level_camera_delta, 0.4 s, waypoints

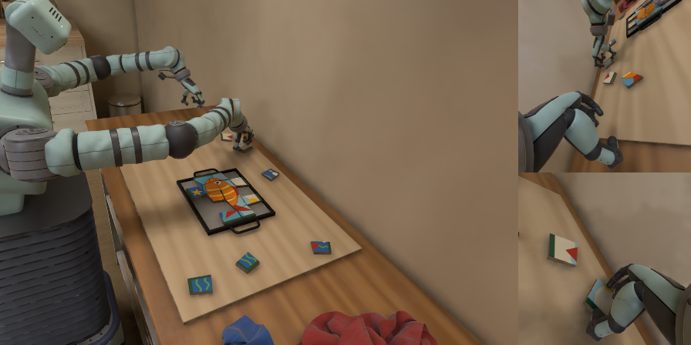R -1 606 1103, 0 100 0, 63 0 78, 27, tips 13 12 91, 13 67 91, 5 37 55. L -216 551 1303, 0 100 -1, -93 0 37, 27, tips 13 -12 91, 13 -66 92, 6 -37 62. Base. Camera 627, 5 54 84, 100 -10 0

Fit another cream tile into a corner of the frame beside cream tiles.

R501487491500496500485t500507499i501493498m500501498 L500500500500500500501t499500500i500500500m500500500 B500500500
